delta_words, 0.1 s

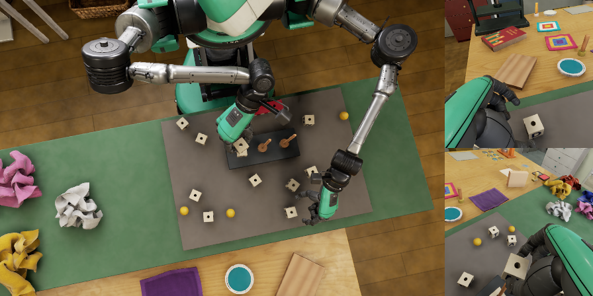R 49 821 121, 21 94 -28, -82 0 -58, 15, tips 14 25 124, 15 66 125, 7 45 62, -10 43 56, -22 42 51. L 248 974 -56, -49 86 -14, -26 0 97, 38, tips 15 -10 124, 15 -83 125, 7 -44 74, -10 -41 66, -22 -40 60. Base. Camera 1865, 0 99 14, 100 0 0

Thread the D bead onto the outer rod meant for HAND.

R right 25 up 8 away 16 cw 9 close 15t501512497i502489497m500500500r500500500l501499501 L right 3 down 17 near 8 tipaway 0 open 1t500500500i500500500m500500500r500500500l500500500 B500500500
